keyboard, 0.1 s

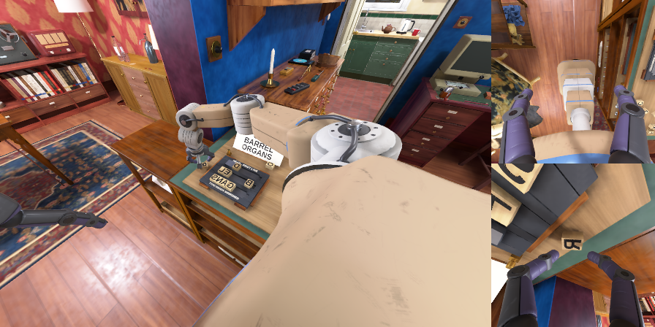R -209 552 566, -8 91 40, -98 0 -21, 45, tips 0 -31 146, 0 31 146. L -293 272 63, 0 100 0, 53 0 85, 126, tips 0 75 146, 0 -74 147. Base. Head -58 45. Camera 611, 0 71 70, 100 0 0

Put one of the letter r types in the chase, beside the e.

R> d1 s1 e1
